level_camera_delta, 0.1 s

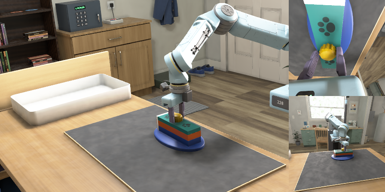R 87 538 1328, 0 100 0, 68 0 73, 45. Camera 1437, -3 33 95, 100 8 0

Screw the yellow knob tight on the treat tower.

R492500505500447500500
